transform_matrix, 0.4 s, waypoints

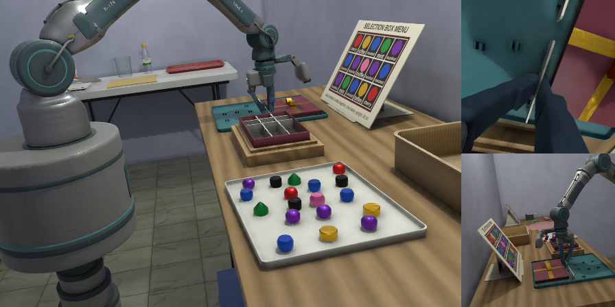R 674 86 17, 0 0 -100, 94 -35 0, 1. Base. Camera -7 -1086 376, 39 86 -33, 89 -44 -11
matrix: 0.349 0.937 0.003 0.674 0.937 -0.349 0.000 0.086 0.001 0.003 -1.000 0.017; gripper: 0.001
base: 0.000 0.000 0.000

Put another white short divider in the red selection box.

matrix: 0.261 0.965 0.007 0.667 0.965 -0.261 0.002 0.073 0.004 0.006 -1.000 0.083; gripper: 0.000
